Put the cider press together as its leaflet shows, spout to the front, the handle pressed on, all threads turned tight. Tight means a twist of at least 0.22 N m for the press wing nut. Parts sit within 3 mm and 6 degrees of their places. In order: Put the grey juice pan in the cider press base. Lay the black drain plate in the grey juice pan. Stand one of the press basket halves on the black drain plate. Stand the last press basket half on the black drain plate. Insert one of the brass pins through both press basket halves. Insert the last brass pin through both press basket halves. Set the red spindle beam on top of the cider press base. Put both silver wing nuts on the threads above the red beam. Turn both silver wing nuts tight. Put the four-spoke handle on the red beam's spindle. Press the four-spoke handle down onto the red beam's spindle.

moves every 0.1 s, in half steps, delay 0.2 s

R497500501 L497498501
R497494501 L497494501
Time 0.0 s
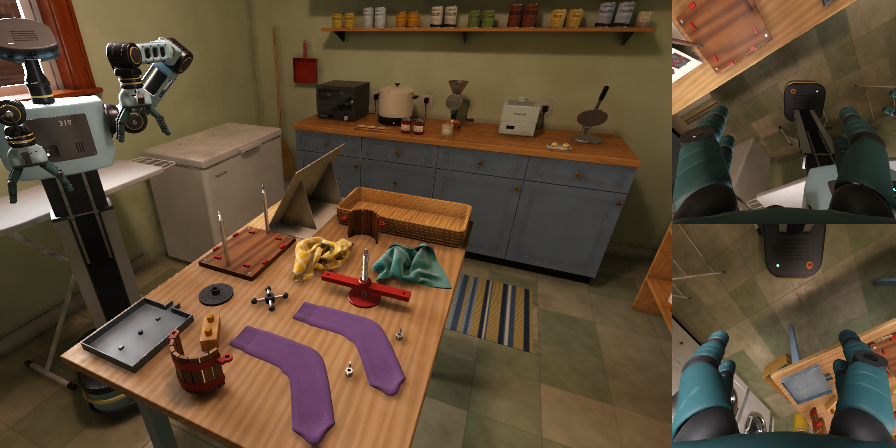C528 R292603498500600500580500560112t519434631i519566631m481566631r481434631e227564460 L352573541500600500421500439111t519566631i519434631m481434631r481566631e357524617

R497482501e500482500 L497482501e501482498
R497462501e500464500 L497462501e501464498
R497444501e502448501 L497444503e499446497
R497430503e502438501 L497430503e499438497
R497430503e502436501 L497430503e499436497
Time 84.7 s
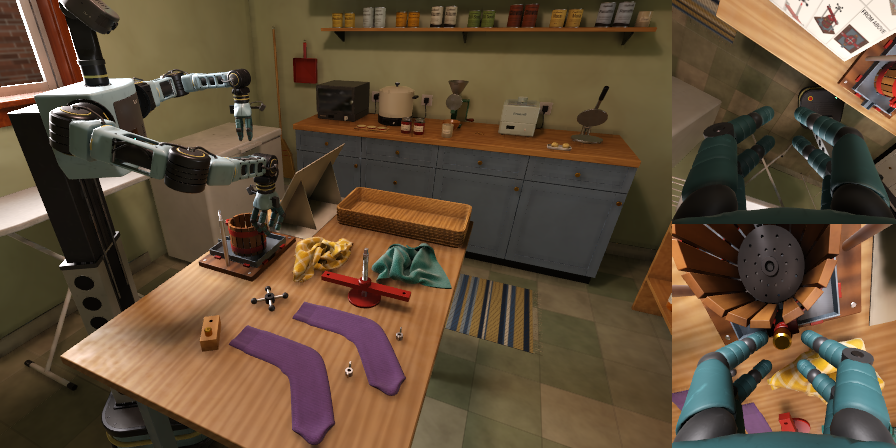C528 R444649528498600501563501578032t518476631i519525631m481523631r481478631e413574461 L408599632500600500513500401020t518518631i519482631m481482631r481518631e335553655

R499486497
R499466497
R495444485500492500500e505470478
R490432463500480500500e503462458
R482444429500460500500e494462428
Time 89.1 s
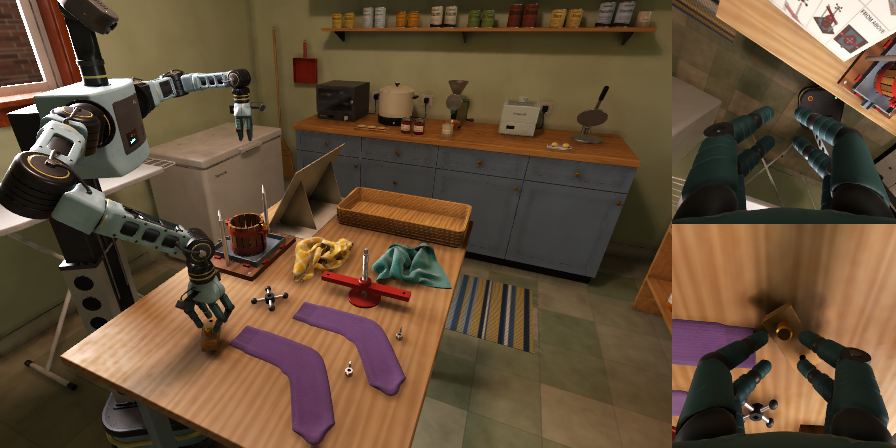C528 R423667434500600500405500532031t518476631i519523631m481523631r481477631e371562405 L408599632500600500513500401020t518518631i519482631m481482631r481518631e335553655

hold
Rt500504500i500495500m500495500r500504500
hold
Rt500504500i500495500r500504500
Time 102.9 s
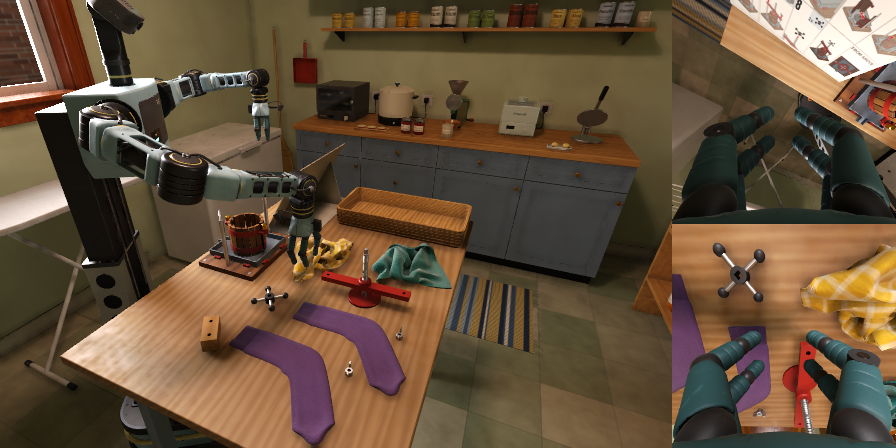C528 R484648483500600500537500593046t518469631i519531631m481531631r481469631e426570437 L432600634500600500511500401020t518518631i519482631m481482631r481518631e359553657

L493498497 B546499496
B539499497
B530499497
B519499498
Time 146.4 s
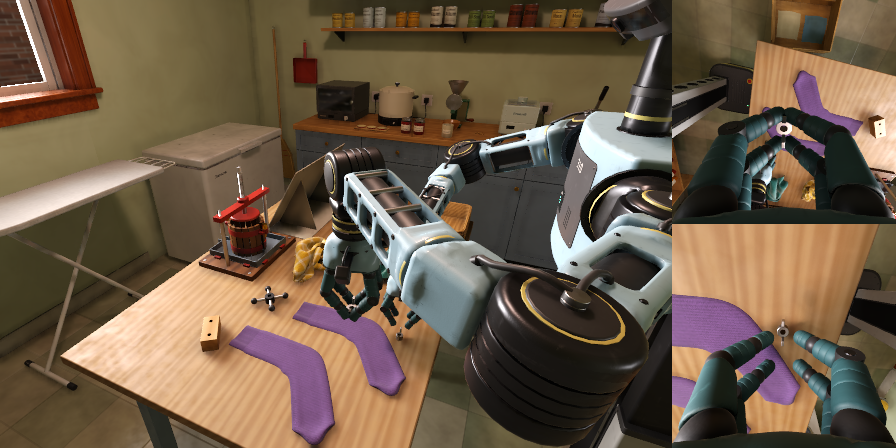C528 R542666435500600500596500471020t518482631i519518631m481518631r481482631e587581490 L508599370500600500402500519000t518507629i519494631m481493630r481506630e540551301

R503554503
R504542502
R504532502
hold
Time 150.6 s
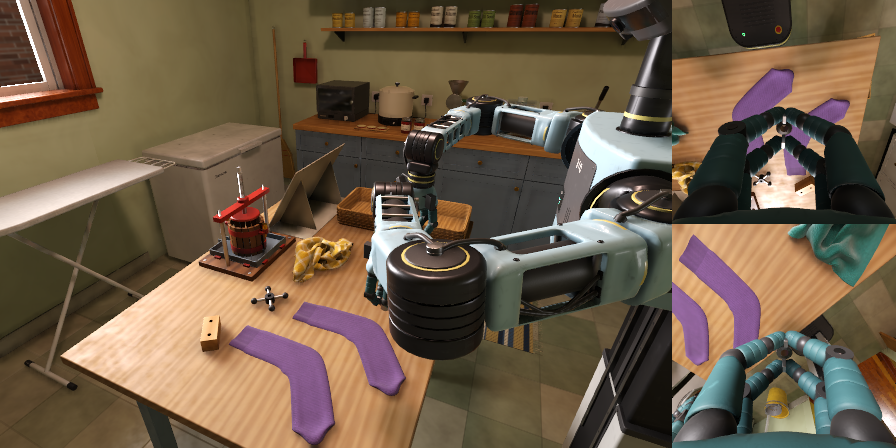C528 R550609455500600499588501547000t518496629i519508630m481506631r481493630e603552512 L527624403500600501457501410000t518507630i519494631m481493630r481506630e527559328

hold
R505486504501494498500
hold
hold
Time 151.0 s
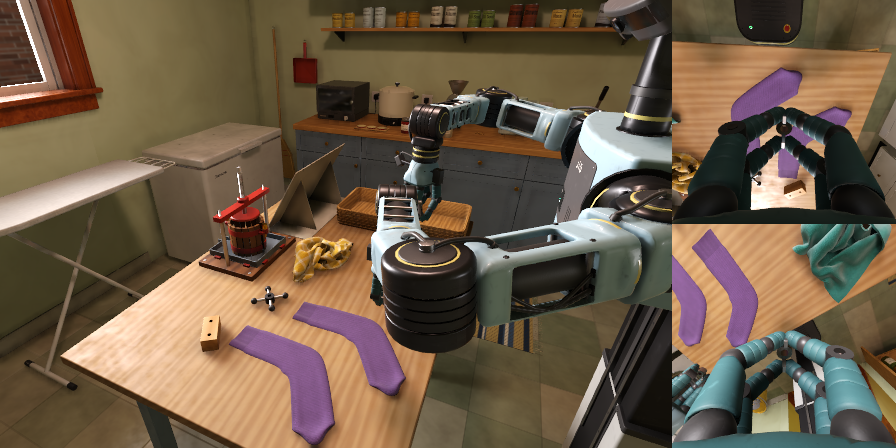C528 R552600459500600499581501559000t518496629i519508630m481506631r481493630e606549513 L528625405500600501464501407000t518507630i519494631m481493630r481506630e526560328

hold
Rt500531475i500454450m500453446
hold
R502500496
L502500496
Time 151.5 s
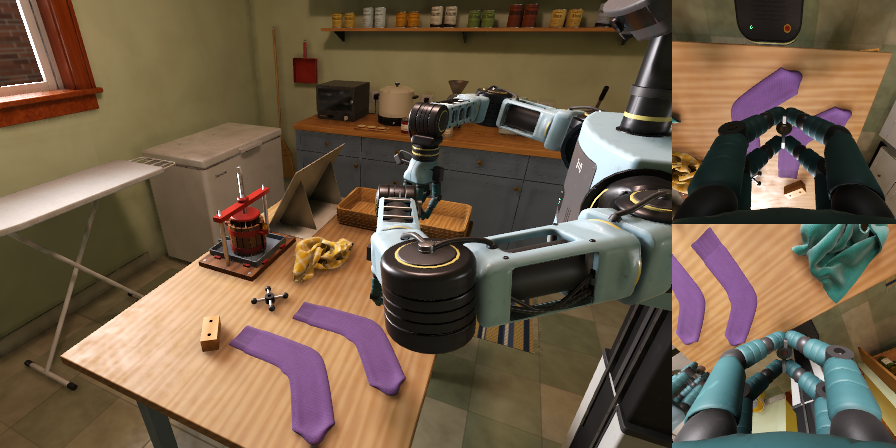C528 R552600459501600499580500559000t518495629i519508630m481506631r481493630e605549513 L528625405500600502464501407000t518507630i519494631m481493630r481506630e526560328

hold
hold
hold
L503498499
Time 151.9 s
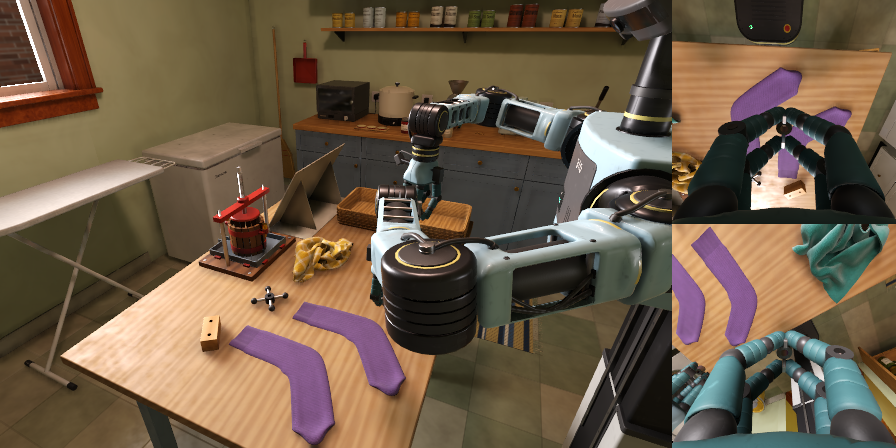C528 R552600459501600499580500559000t518495629i519508630m481506631r481493630e605549513 L528625405500600502464501407000t518507630i519494631m481493630r481506630e527560328

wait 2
R503494499e502488501 L503494499
R503482499e500476500 L503482499e499482502
R503464499e500460500 L503464499e499462502
R503444499e498446499 L503444499t501469477m500545448r500455450e499444502
R503430499e498436499 L503430499e499436502
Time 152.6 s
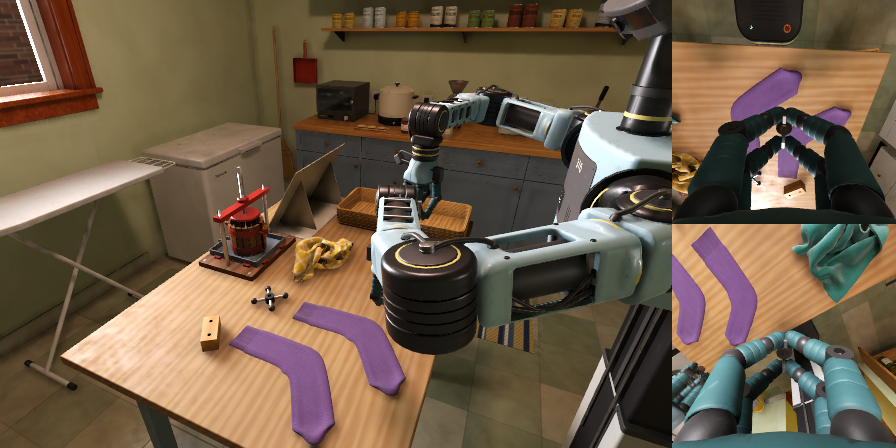C528 R552599459501600499580500559000t518495629i519508630m481506631r481493630e605546513 L528624405500600502464501407000t518507630i519494631m481493630r481506630e527558328

R503424499e498432499 L503424499e499432502
R503426499e498432499 L503426499e499432502
R503438499e498436499 L503438499e498436504
R503456499e498450499 L503456499e498450504
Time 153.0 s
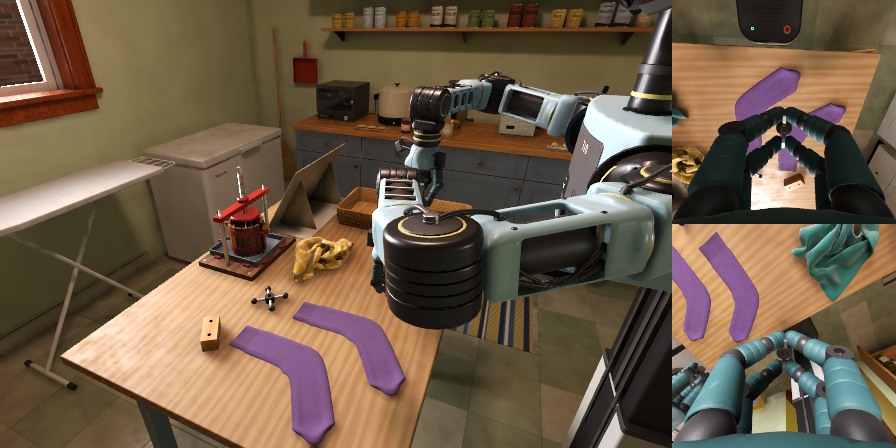C528 R552588459500600499580500559000t518495629i519508630m481506631r481493630e605536513 L528613405500600502464501407000t519507630i519494631m481493630r481506630e527548328

hold
hold
hold
hold
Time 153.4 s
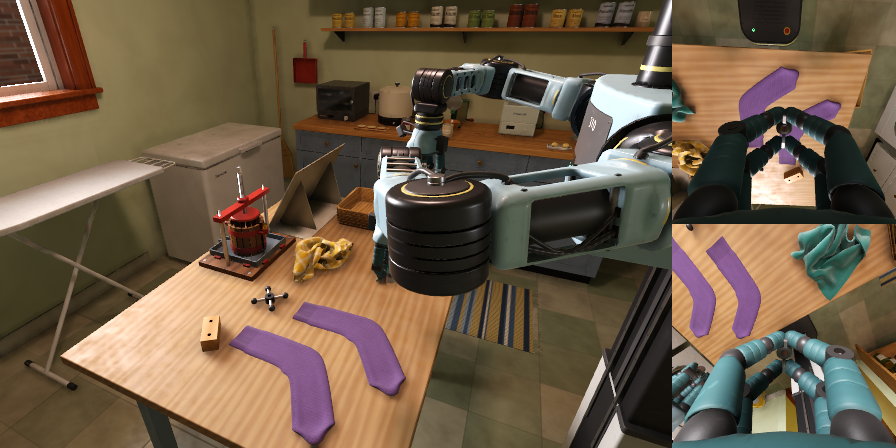C528 R552583458500600499580500559000t518495629i519508630m481506631r481493630e605530513 L528607405500600501464501407000t519507630i519494631m481493630r481506630e526542328

hold
B499499501
Rt500531476 B497496503
L503498499t500469478i500547447 B494493506
B490490509
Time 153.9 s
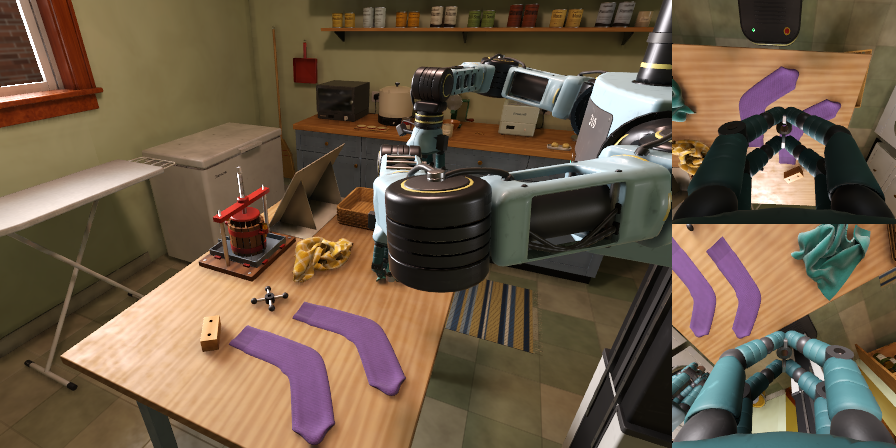C528 R552582458501600499580500559000t518495629i519508630m481506631r481493630e606530513 L528607405500600501464501407000t519507630i519494631m481493630r481506630e527542328

B487488512
B485484515
B483481518
B480478520
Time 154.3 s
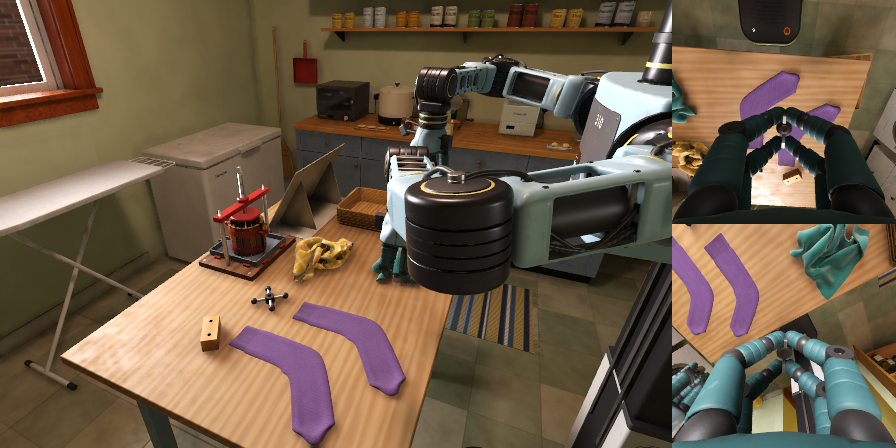C528 R556582458501600500578500562000t518495630i519508630m481506631r481493630e608530515 L535607404500600502467502406000t518507630i519494631m481493630r481506630e536541327

B477476523
R504498502 B475473525
B473470528
B470467530
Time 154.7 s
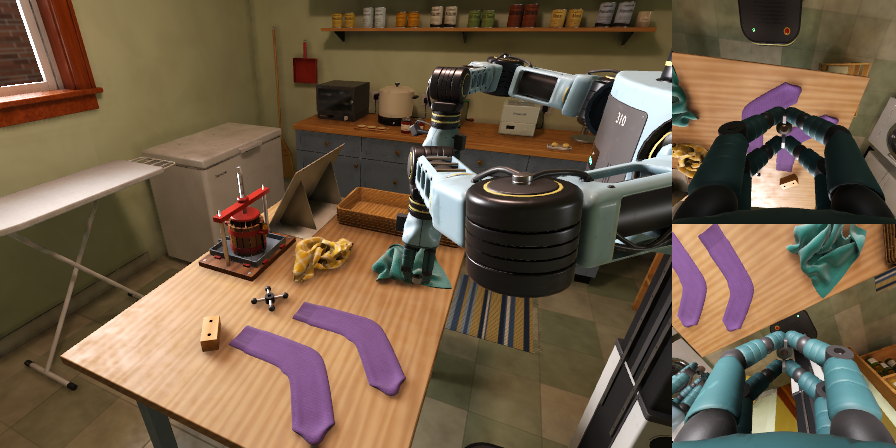C528 R563582459501600500575500566000t518495630i519508630m481506631r481493630e612530519 L544607403500600502472502404000t518507630i519494631m481493630r481506630e552541327

B468465533
B466463535
B464460537
B461457539
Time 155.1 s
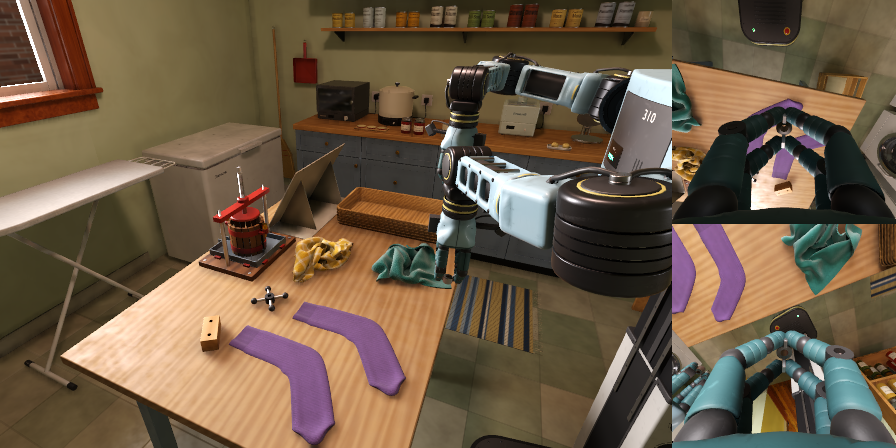C528 R576582461501600500568500574000t518495630i519508630m481506631r481493630e618530525 L563607403500600502482502402000t518507630i519494631m481493630r481506630e576541328

B460455541
B458453543
B457451545
Rt499531477m500453445r501546450 B455450547
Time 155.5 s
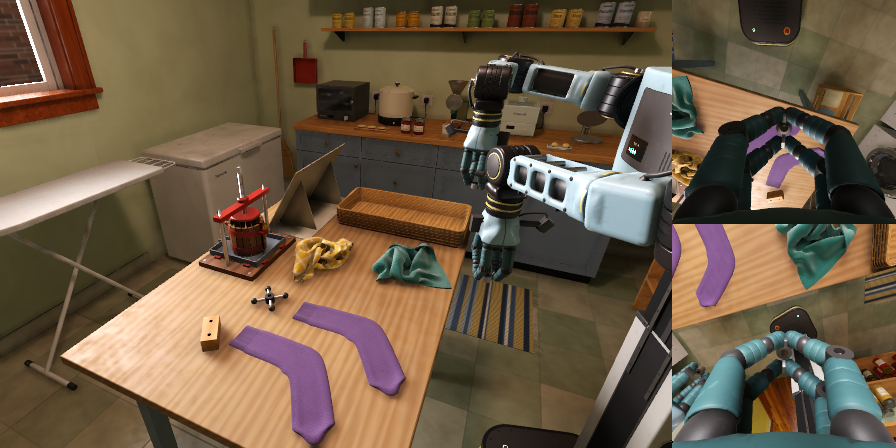C528 R588582464501600500560500580000t518495630i519508630m481506631r481493630e625530533 L581607405500600502492502400000t518507630i519494631m481493630r481506630e605541333

B454448548
B452446549
B451444551
B450444552
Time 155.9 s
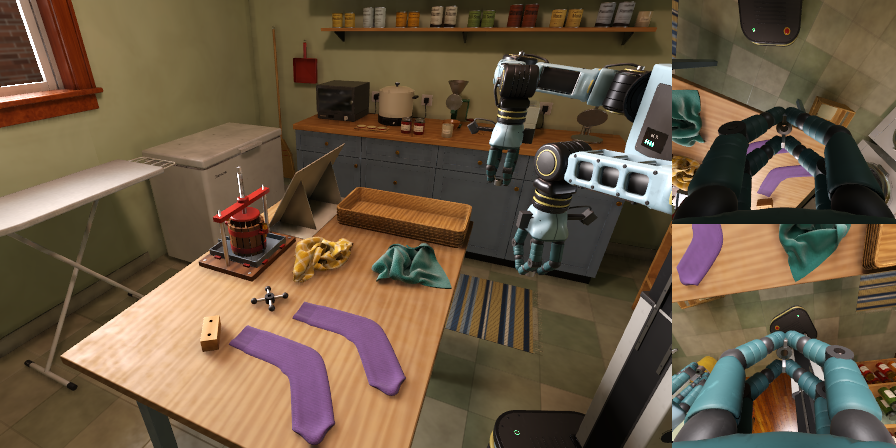C528 R604582469501600500549500587000t518495630i519508630m481506631r481493630e631530543 L605607411499600502505502400000t518507630i519494631m481493630r481506630e639542342

B450443553
L501498503 B449441553
B448440554
B447440555
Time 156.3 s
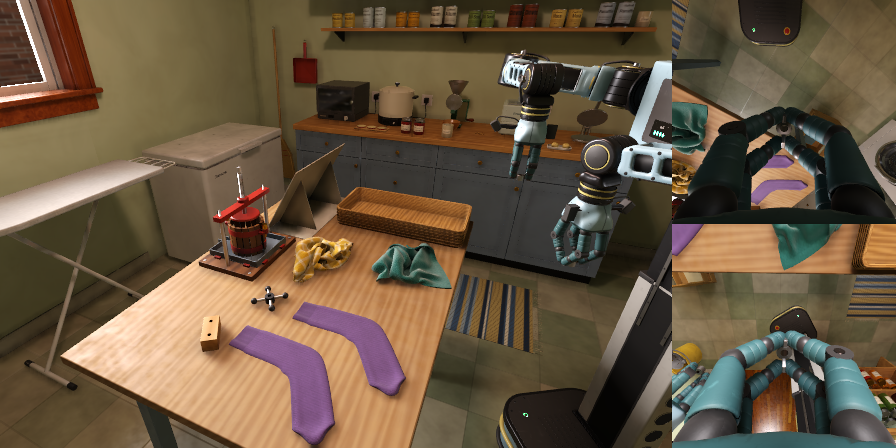C528 R621582478501600500535500594000t518495630i519508630m481506631r481493630e636530555 L630607420499600501520502402000t518507630i519494631m481493630r481506630e674542358

B447440555
B447439556
B446439556
B446439556
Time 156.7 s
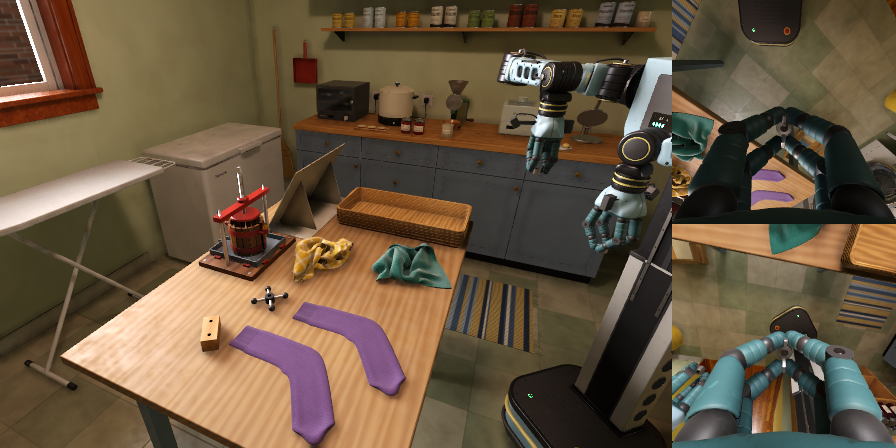C528 R638582492501600500518500598000t518495630i519508630m481506631r481493630e640530569 L658607437499600501537502407000t518507630i519494631m481493630r481506630e709541380

B447439555
B447439555
B447440555
Rt500530478i500455449 B448440554
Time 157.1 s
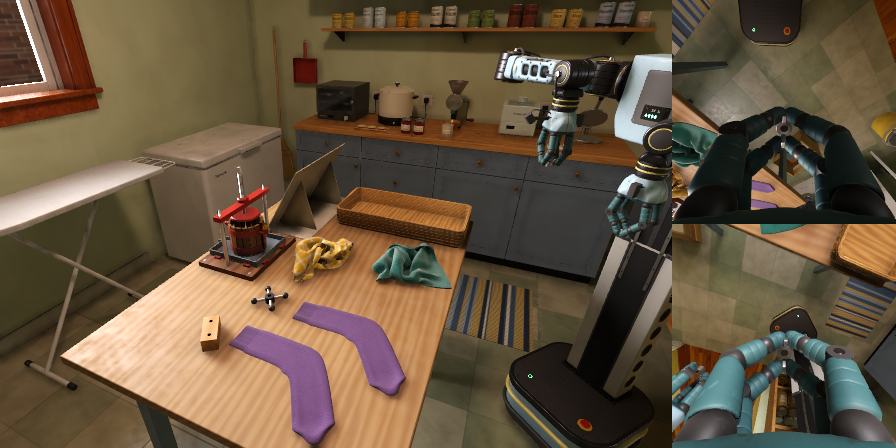C528 R650582505501600500505500600000t518495630i519508630m481506631r481493630e642530583 L677607453499600501549502413000t518507630i519494631m481493630r481506630e739541407

B449441553
B450442553
B450444552
B451445551
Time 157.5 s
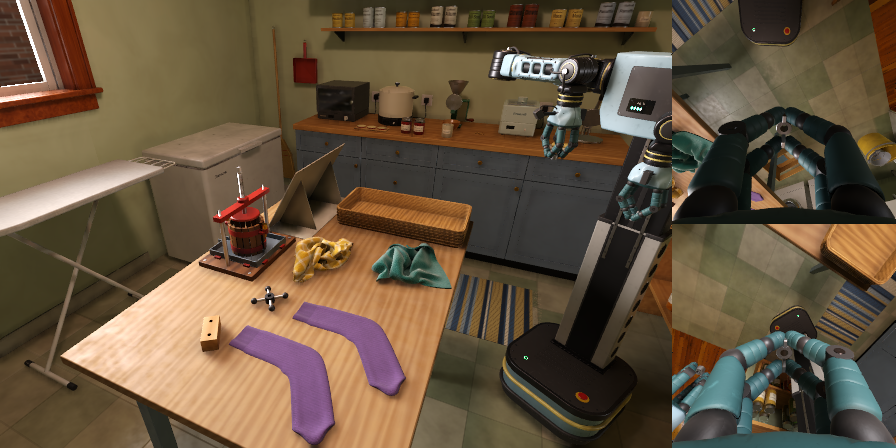C528 R661582522501600500489500599000t518495630i519508630m481506631r481493630e641530597 L696607474499600501562502422000t518507630i519494631m481493630r481506630e764542438

B452446550
B454448548
L500494522498500499500 B456450545
B457451544
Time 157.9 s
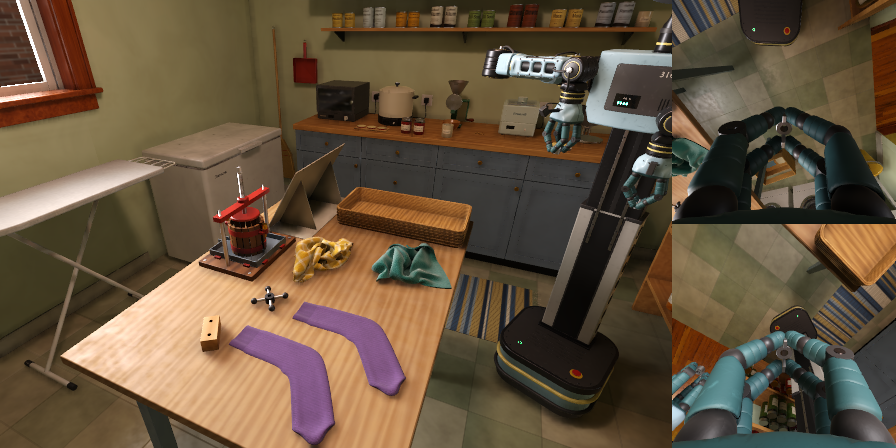C528 R670582535501600501475499597000t518495630i519508630m481506631r481493630e638530612 L711608494498600501573502432000t518507630i519494631m481493630r481506630e782541470

B458453543
B460456541
B463459539
B465461537
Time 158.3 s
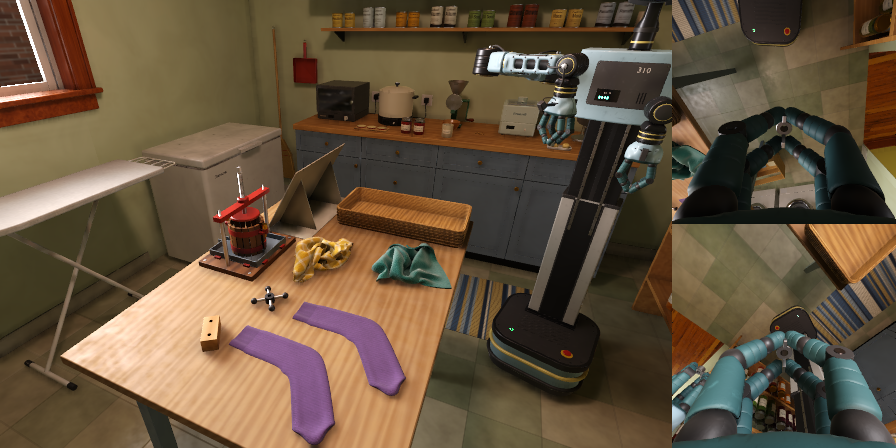C528 R674582554501600500463500593000t518495630i519508630m481506631r481493630e634530622 L720607517499600500581501441000t518507630i519494631m481493630r481506630e794541499

B466463535
B468465532
B470467530
L498500504 B473470527
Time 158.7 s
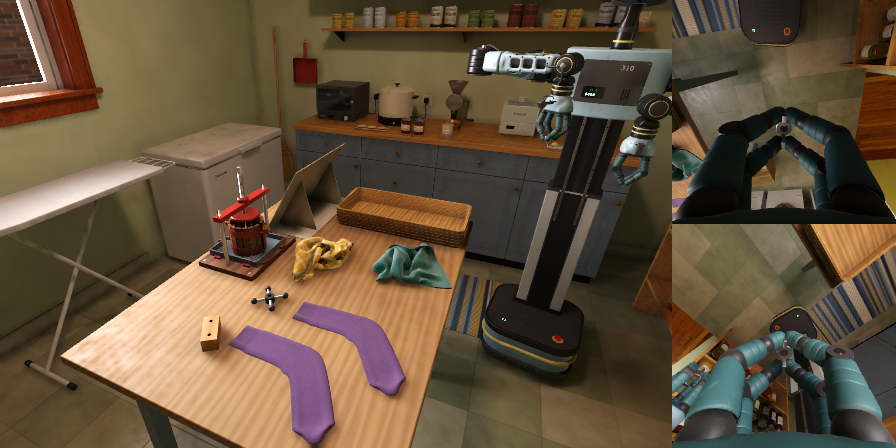C528 R677582565501600501454500589000t518495630i519508630m481506631r481493630e630530630 L727607534499600501587502450000t518507630i519494631m481493630r481506630e802541524

B475473525
Lt500469479m500545447r500455449 B478476522
B480479520
B483482517
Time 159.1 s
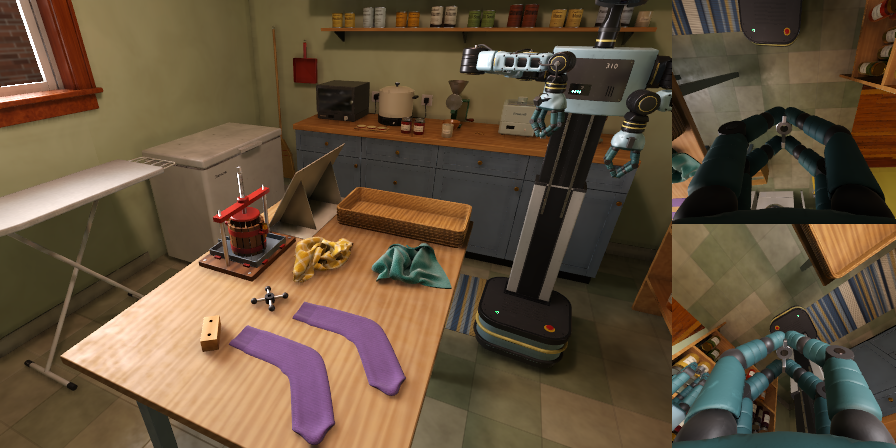C528 R678582576501600501446500584000t518495630i519508630m481506631r481493630e626530636 L730607549499600500590501457000t518507630i519495631m481493630r481506630e806541542

B486485514
B489488512
B491490509
B492492506
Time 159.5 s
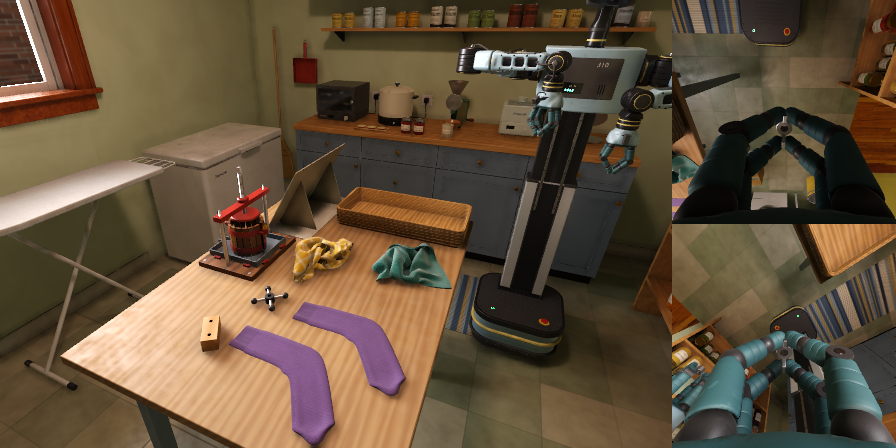C528 R678582582501600500443500582000t518495630i519508630m481506631r481493630e624530638 L732607557499600500592501461000t518507630i519495631m481493630r481506630e807541553

hold
B497497501
B498496500
B499493500
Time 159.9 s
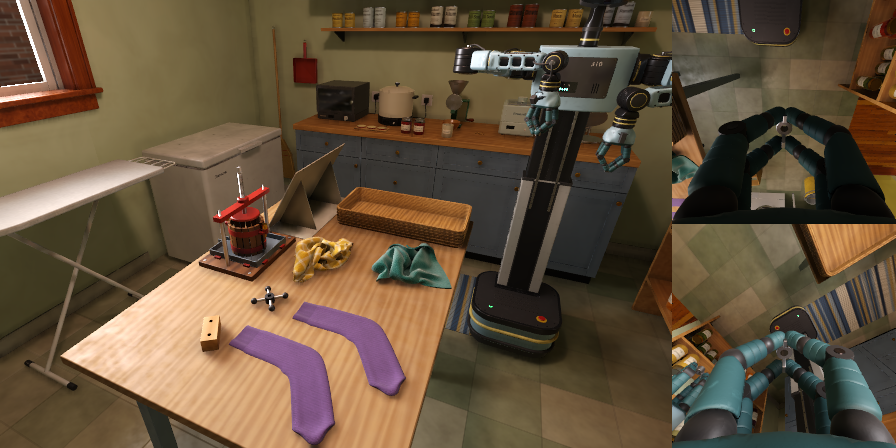C528 R678582584501600500442500581000t518495630i519508630m481506631r481493630e624530638 L731607559499600500593501462000t518507630i519495631m481493630r481506630e808541556

B499488500
B500483500
B499478500
Rt500530479m500453444 B500475500
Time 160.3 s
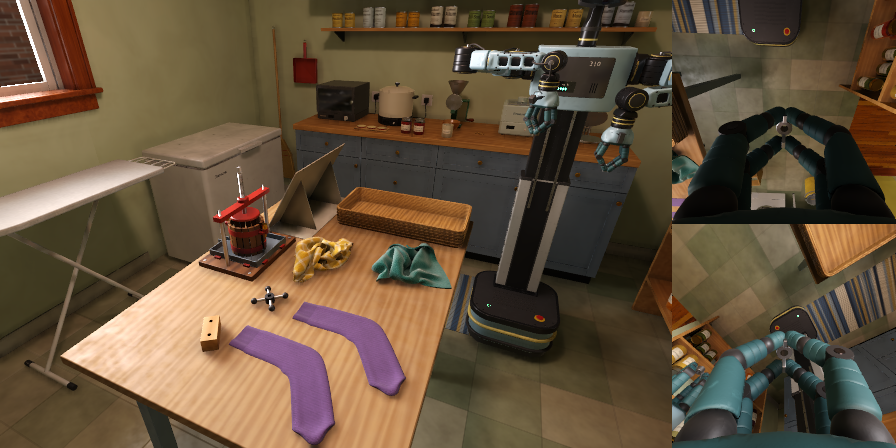C528 R675582584500600501442500581000t518495630i519508630m481506631r481493630e620530640 L729607560498600500593502462000t518507630i519495631m481493630r481506630e804541558

B500471500
B500467500
B500462500
B500458500
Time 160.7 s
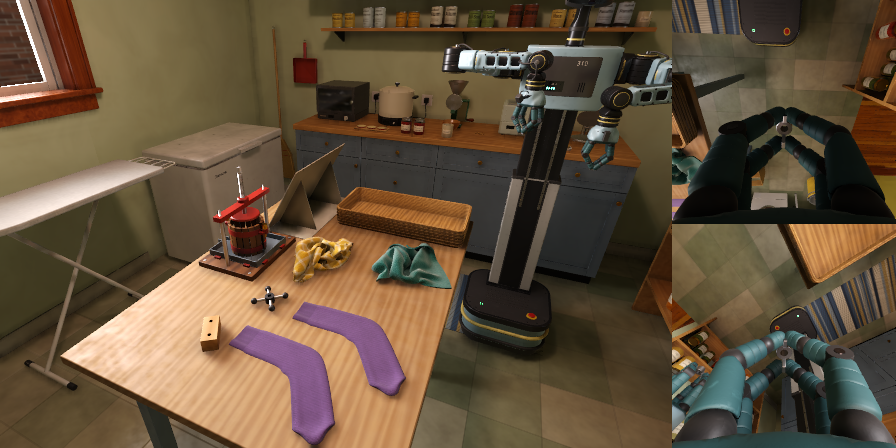C528 R665582589500600501442500581000t518495630i519507630m481506631r481493631e609530645 L719607565499600500593501462000t518507630i519495631m481493630r481506630e793541563

B500455500
B500452500
B500448500
B500445500
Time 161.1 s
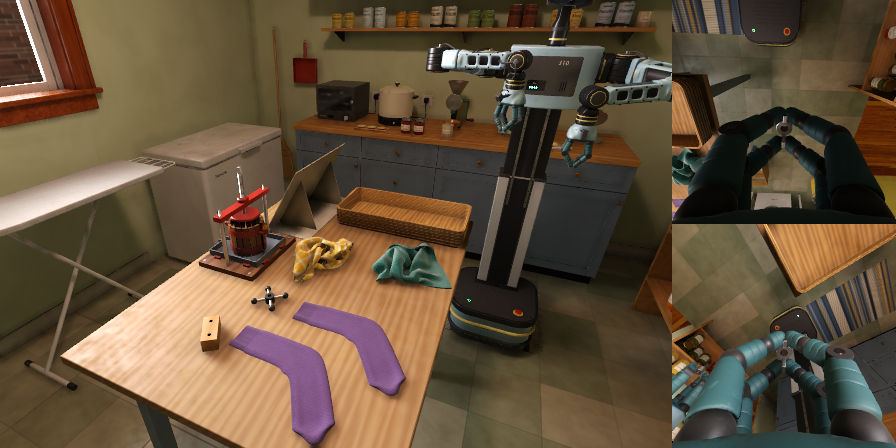C528 R647582598501600501442500581000t518495630i519507630m481506631r481493631e593530653 L700607573499600500593501462000t518507630i519495631m481493630r481506630e777541570

B500442500
B500440500
B499437500
B499435500
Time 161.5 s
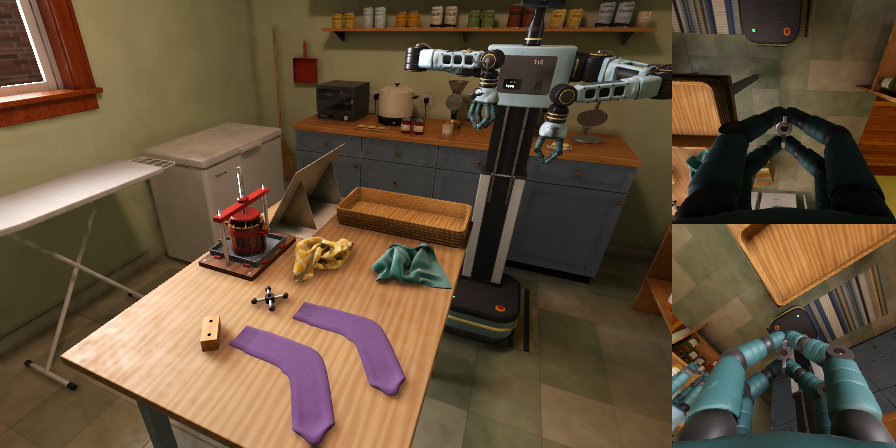C528 R625582607500600501442500581000t518495630i519507630m481506631r481493631e571530662 L679607582499600500593501462000t518507630i519495631m481493630r481506630e755541580

B500433500
B500431500
B500430500
B500429500
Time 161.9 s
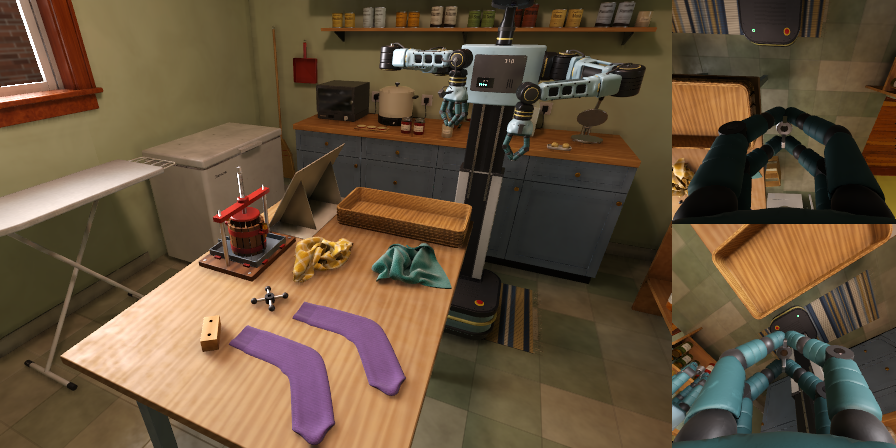C528 R604582617500600500442500581000t518495630i519507630m481506631r481493631e546530673 L657607593499600500593501462000t518507630i519495631m481493630r481506630e731541591

B500428500
B500427499
B500426499
B500426500
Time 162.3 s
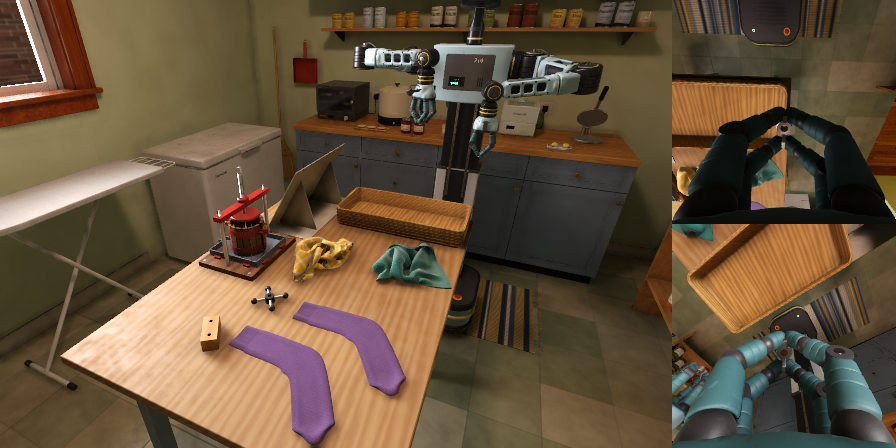C528 R577582629501600501442500581000t518495630i519507630m481506631r481493631e519530685 L630607604499600500593501462000t518507630i519495631m481493630r481506630e704542603

B500426500
B500427500
B500427500
B499428500
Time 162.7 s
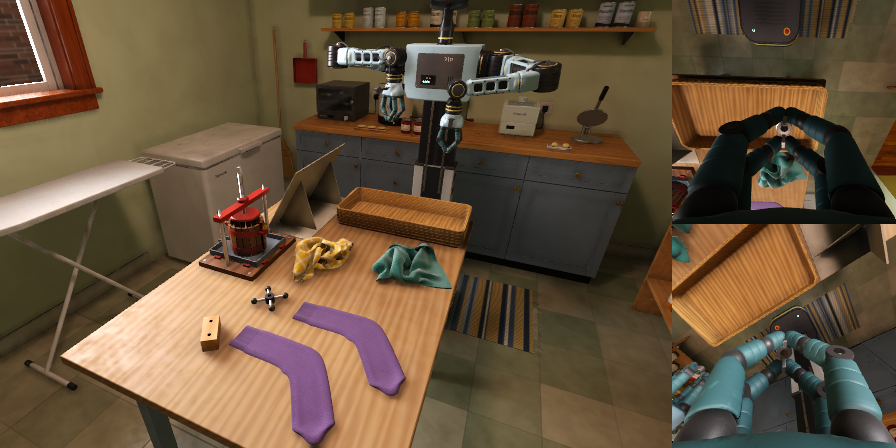C528 R549582641501600501442500582000t518495630i519507630m481506631r481493631e492530698 L602607617499600500593501462000t518507630i519495631m481493630r481506630e676542615

B499429500
B500431500
B500432500
B500434499
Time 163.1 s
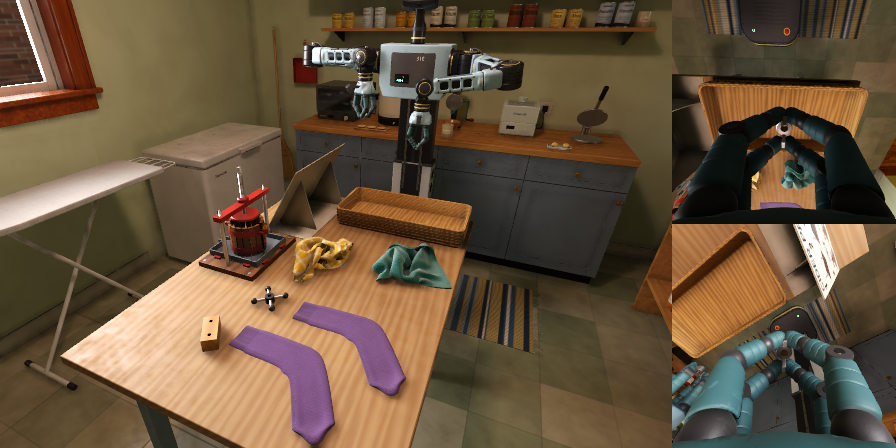C528 R519582655501600500442500582000t518495630i519507630m481506631r481493631e465530710 L573607631499600500593501462000t518507630i519495631m481493630r481506630e649542628

B500436499
B500439500
B500442500
B500444500
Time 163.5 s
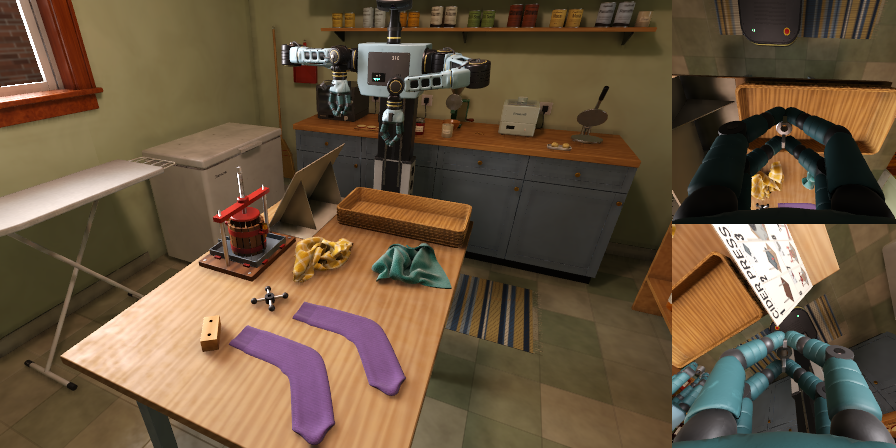C528 R498582664501600501442500582000t518495630i519507630m481506631r481493631e441530721 L551607640499600500592501462000t518507630i519495631m481493630r481506630e625542638

B500447500
B500450500
B500454500
B500457500
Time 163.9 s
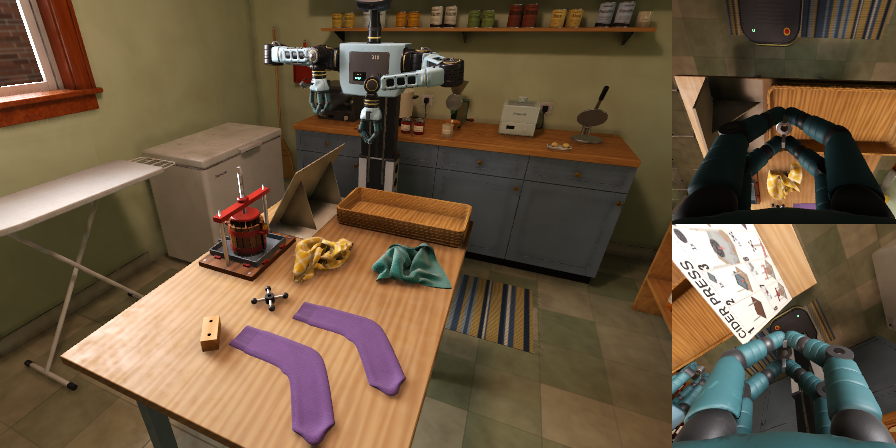C528 R477582674501600500442500582000t518495630i519507630m481506631r481493631e421530730 L531607649499600500592501462000t518507630i519495631m481493630r481506630e605542647

B500461500
Ri501455450m501453443r501546449 B500465499
B500469499
Li500546448 B499473500
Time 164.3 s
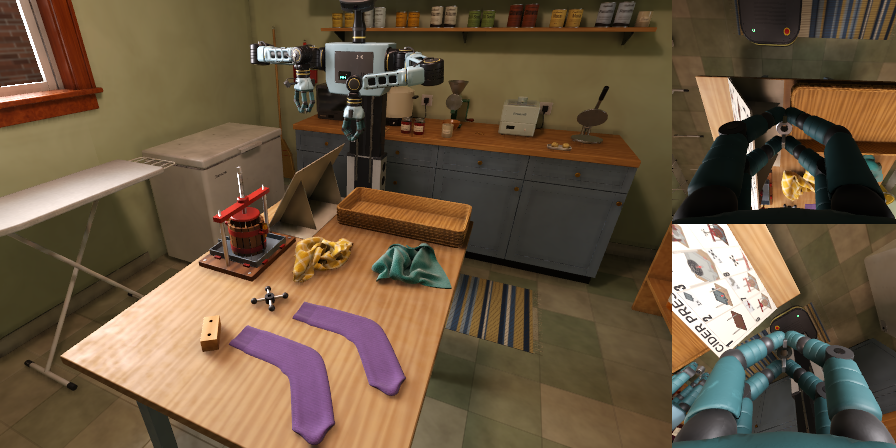C528 R461582681501600500442500582000t518495630i519507630m481506631r481493631e406530736 L515607656499600500592501462000t518507630i519495631m481493630r481506630e590542654

B499477500
B500481500
B500485500
B500490500
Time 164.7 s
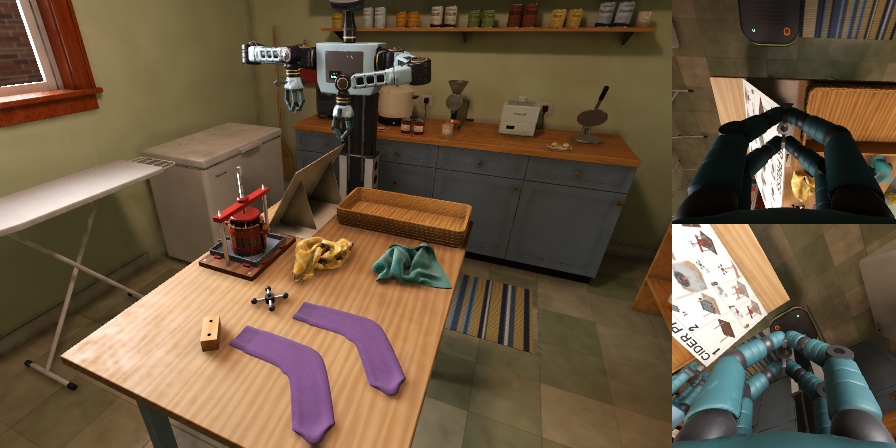C528 R452582686501600500442500582000t518495630i519507630m481506631r481493631e397530741 L505607661499600500592501462000t518507630i519495631m481493630r481506630e581542658

B500494500
hold
hold
Rt499529480i501455450m501453443r501546449
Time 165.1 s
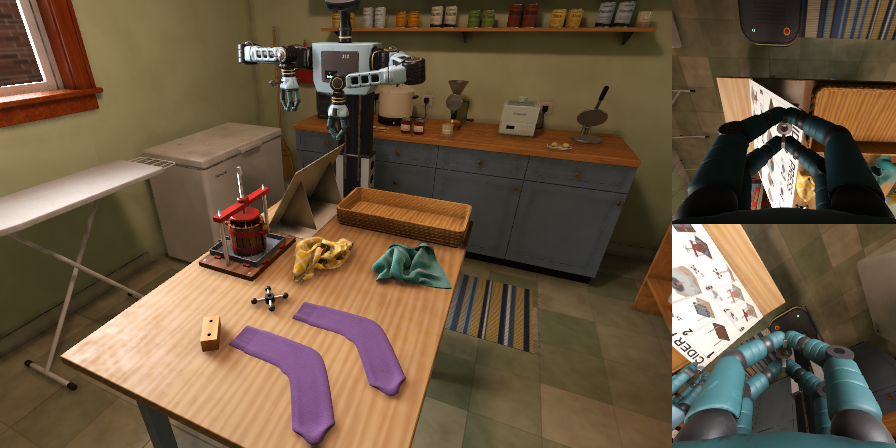C528 R448582687501600501442500582000t518495630i519507630m481505631r481493630e395530742 L502607662499600500592501462000t518507630i519495631m481493630r481506630e578542659

hold
hold
hold
B500499501
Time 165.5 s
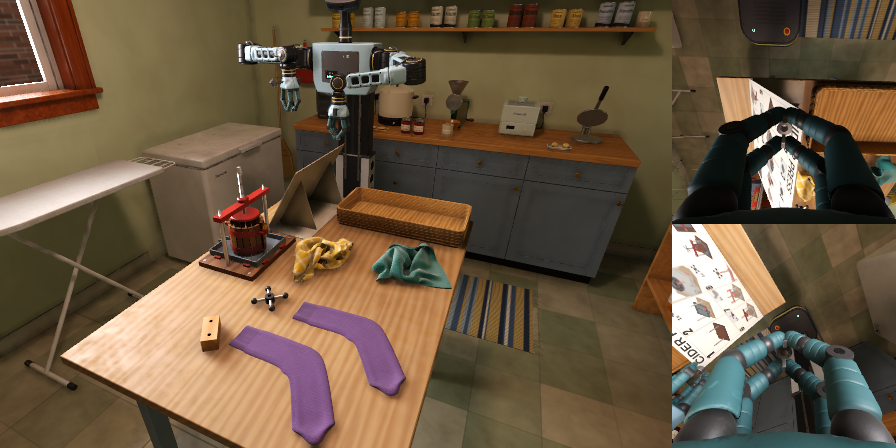C528 R449582687501600501442500582000t518495630i519507630m481506631r481493630e395530742 L502607662499600500592501462000t518507630i519495631m481493630r481506630e578542659

B500496505
B499492512
B499486520
B499481527
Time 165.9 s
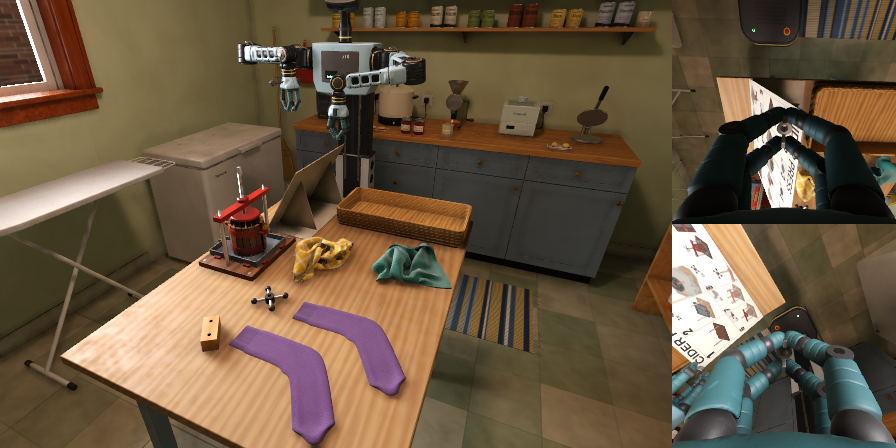C528 R449582686500600501441500581000t518495630i519507630m481506631r481493630e394530741 L502607662499600500593501463000t518507630i519495631m481493630r481506630e579542661

B499476534
B499472540
B500467546
B500463552
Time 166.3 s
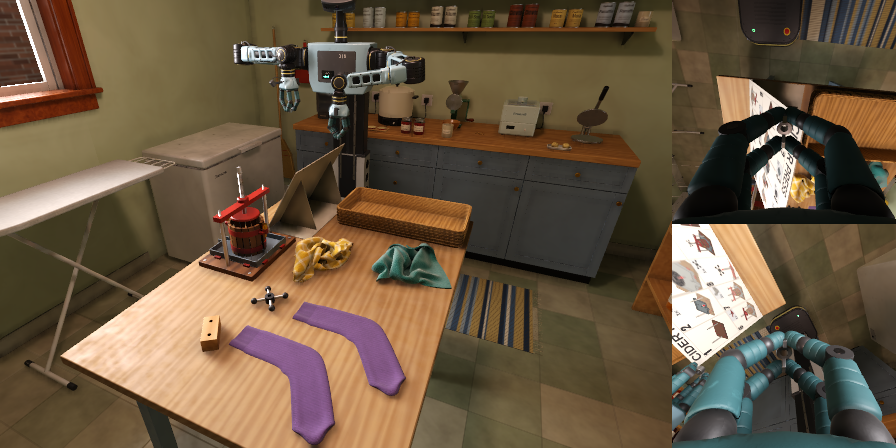C528 R447582685501600501435500576000t518495630i519507630m481506631r481493630e389530734 L503607666499600500596501470000t518507630i519495631m481493630r481506630e580542671

B501459558
B501456564
B501452569
B500449573
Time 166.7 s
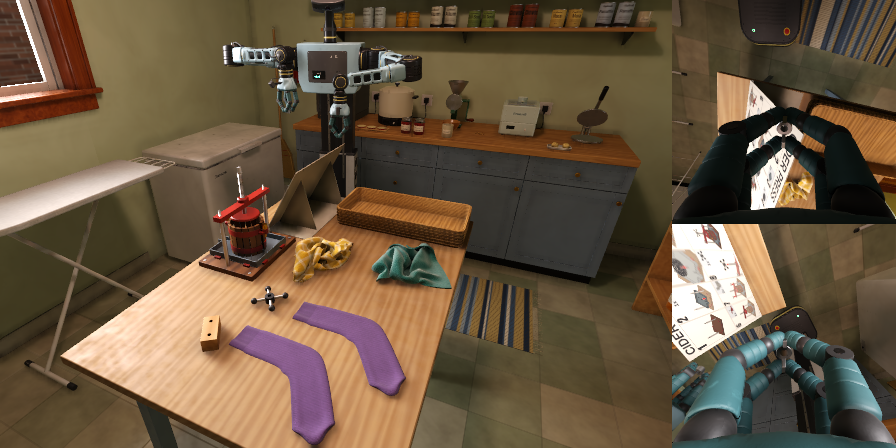C528 R446582682501600501424500565000t518495630i519507630m481506631r481493630e381530719 L504607671499600500599501485000t518507630i519495631m481493630r481506630e581541690

B500446577
B501444581
B501441584
B501440586
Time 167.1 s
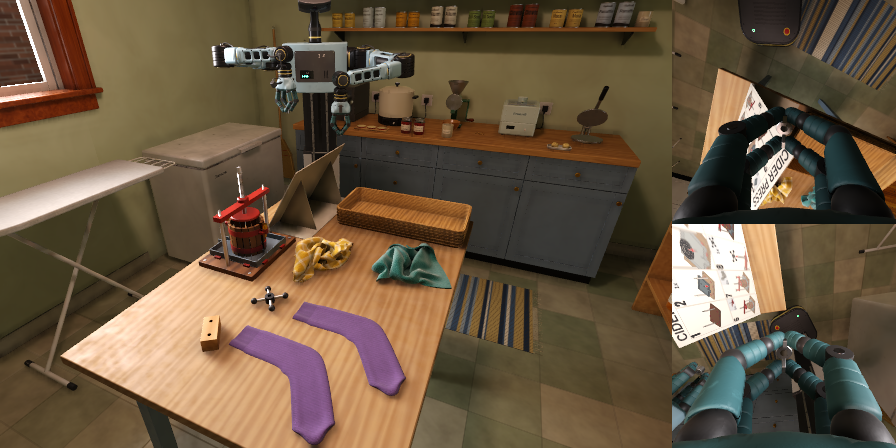C528 R446582678501600501412500548000t518495630i519507630m481506631r481493630e377530698 L504606679499600499600501506000t518507630i519495631m481493630r481506630e577542715

B501438588
B501438589
B500437590
B500437590
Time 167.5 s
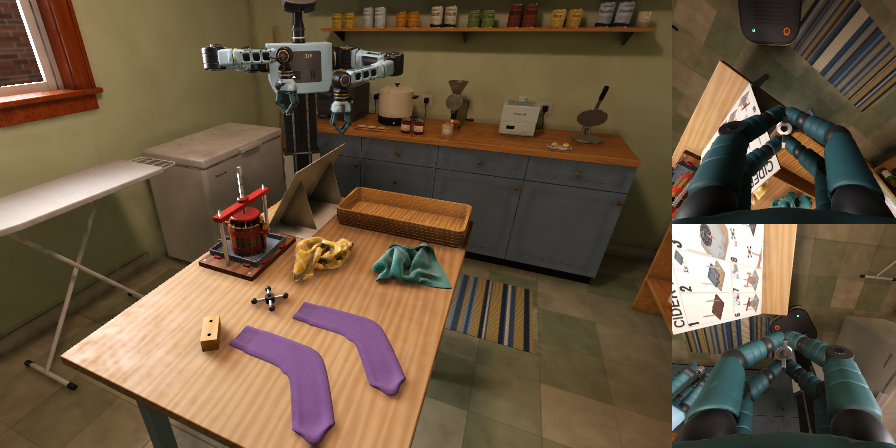C528 R447582672500600501403500525000t518495630i519507630m481506631r481493630e374530675 L504607687499600499595501531000t518507630i519495631m481493630r481506630e564542740

B501438590
B501438589
B501439587
B501440585
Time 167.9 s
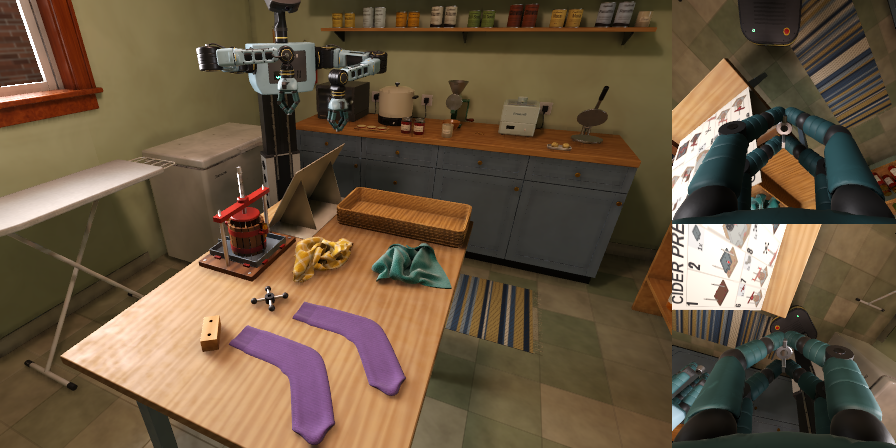C528 R449581668500600500400500496000t518495630i519507630m481506631r481493630e377530651 L499606699499600499583501556000t518507630i519495631m481493630r481506630e545542761

B501443582
B500445579
B500449576
B500451571
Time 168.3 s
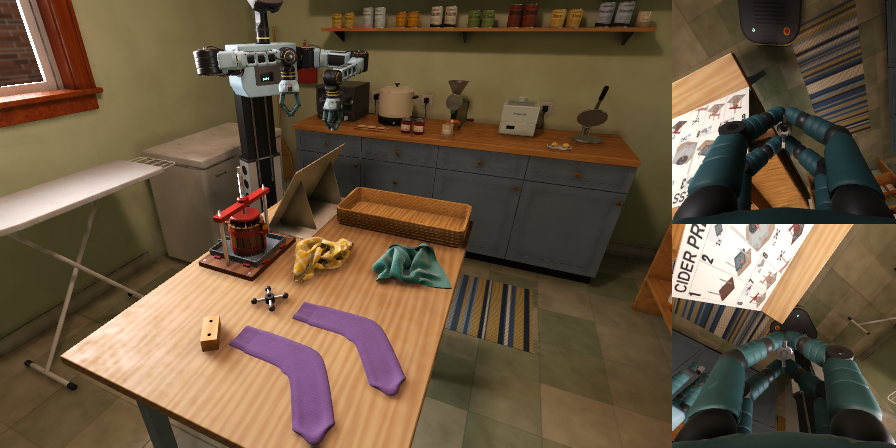C528 R453582662500600501404500473000t518495630i519507630m481506631r481493630e386530630 L494607704499600499567501574000t518507630i519495631m481493630r481506630e523542776

B500454566
B499457560
B499461555
B499465549
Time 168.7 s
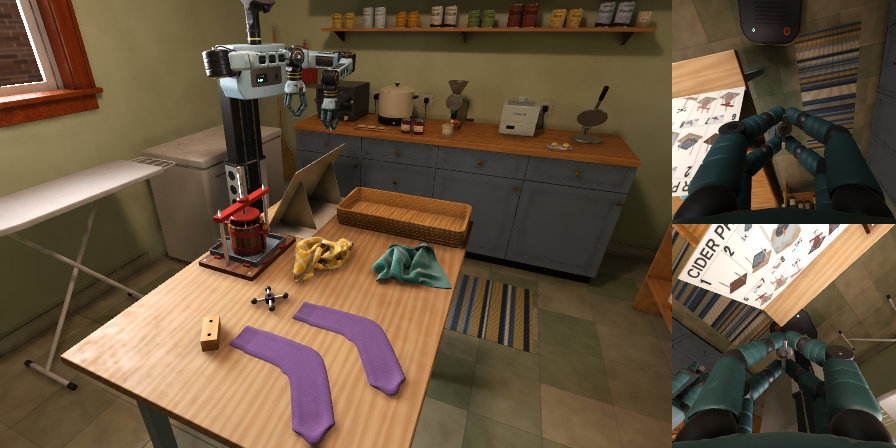C528 R457582660499600501410500457000t518495630i519507630m481506631r481493630e395530615 L490607708499600499553501585000t518507630i519495631m481493630r481506630e504541784

B499470543
B499475537
B499479530
B500484523
